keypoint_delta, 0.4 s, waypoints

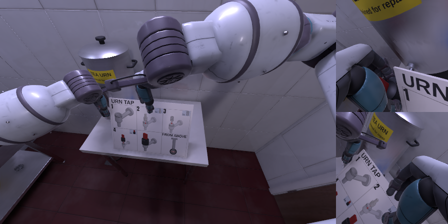R -79 293 312, -3 100 5, -40 -6 92, 36, tips 21 30 153, 33 86 154, 9 87 154. L -341 438 411, 0 100 -1, 68 0 -74, 32, tips 22 -31 153, 33 -83 154, 9 -85 154. Base. Camera 628, 0 74 68, 100 0 0

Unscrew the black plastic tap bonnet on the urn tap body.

R501500500502501496498500504t500500500i500500500m500500500 L500501500499500494500500507t500501500i500499500m500499500 B500500500
